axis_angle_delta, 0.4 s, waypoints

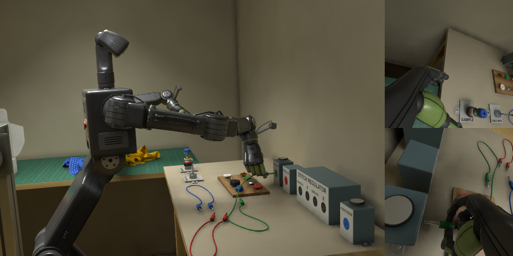R 584 -184 35, 30 8 -95, -43 -88 -20, 1, tips 17 35 106, 22 57 107, 6 45 63, -10 43 56, -23 42 50. L 444 367 193, -24 -83 -51, -88 -3 47, 96, tips 15 12 123, 21 -106 124, 4 -106 125, -13 -107 122, -28 -104 102. Base. Camera -143 -1599 471, 30 94 -14, 95 -31 -5

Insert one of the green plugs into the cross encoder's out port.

right position: 0.9 -0.1 0.0; rotation: -0.42 0.87 -0.27 0.1; gripper: 0.0; thumb: 0.5 1.3 -0.7; index: -0.2 -1.2 -0.7; middle: 0.0 0.0 0.0; ring: 0.0 0.0 0.0; little: 0.0 0.0 0.0
left position: 0.0 0.0 0.0
base: 0.0 0.0 0.0
